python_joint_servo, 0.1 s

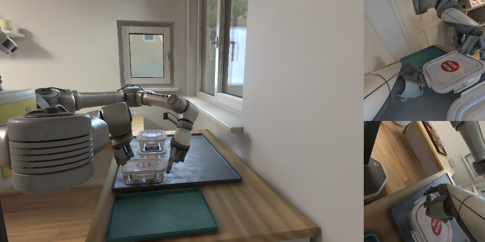R joints 83 52 -77 138 78 -50 -12, 457 11 60, 31 2 -95, -37 92 -10, 0, tips 27 85 102, 32 120 130, 5 44 70, -11 40 63. L joints 80 49 -71 89 126 -67 -35, 611 77 43, -31 -1 -95, -1 100 -1, 0, tips 27 -85 102, 30 -119 131, 6 -43 70, -11 -40 63. Torso joints 565. Base. Camera 578 -747 402, 9 97 -22, 100 -9 0
right.servo_j([1.446, 0.910, -1.336, 2.406, 1.367, -0.878, -0.205])
right.gripper.move(0.000)
right.move_thumb(0.027, 0.085, 0.102)
right.move_index(0.032, 0.120, 0.130)
right.move_middle(0.005, 0.044, 0.070)
right.move_ring(-0.011, 0.040, 0.063)
left.servo_j([1.398, 0.851, -1.236, 1.558, 2.207, -1.173, -0.610])
left.gripper.move(0.000)
left.move_thumb(0.027, -0.085, 0.102)
left.move_index(0.030, -0.119, 0.131)
left.move_middle(0.006, -0.043, 0.070)
left.move_ring(-0.011, -0.040, 0.063)
torso.move(0.565)
base.move(0.000, 0.000, 0.000)

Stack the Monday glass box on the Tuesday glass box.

right.servo_j([1.456, 0.917, -1.329, 2.403, 1.386, -0.879, -0.213])
right.move_thumb(0.027, 0.086, 0.102)
right.move_index(0.031, 0.118, 0.131)
right.move_middle(0.006, 0.043, 0.069)
right.move_ring(-0.010, 0.040, 0.064)
left.servo_j([1.402, 0.859, -1.231, 1.569, 2.212, -1.179, -0.604])
left.move_thumb(0.028, -0.085, 0.102)
left.move_index(0.032, -0.118, 0.131)
left.move_middle(0.006, -0.043, 0.069)
